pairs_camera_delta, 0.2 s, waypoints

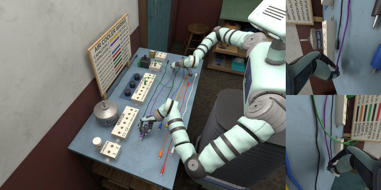R 231 -201 1254, 10 1 100, -99 -8 10, 0, tips 12 32 105, 13 51 106, 5 38 53. L 3 200 893, -25 96 13, 92 28 -29, 1, tips 13 -31 103, 13 -51 105, 6 -38 53. Base. Camera 1581, -2 -68 -74

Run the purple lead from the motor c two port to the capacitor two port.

R: position x=+31 y=+4 z=-19 rotation rx=-6.2 ry=+1.1 rz=-0.2 thumb thumb_x=+2 thumb_y=+10 thumb_z=-4 index index_x=+1 index_y=-10 index_z=-3 middle middle_x=+0 middle_y=+0 middle_z=+1 | L: position x=+39 y=+2 z=-16 rotation rx=+4.5 ry=+3.1 rz=-3.0 grip=-1 thumb thumb_x=+1 thumb_y=-5 thumb_z=-2 index index_x=+1 index_y=+7 index_z=-3 middle middle_x=+0 middle_y=+0 middle_z=+1 | base forward=+0 left=+0 turn_left=+0.0
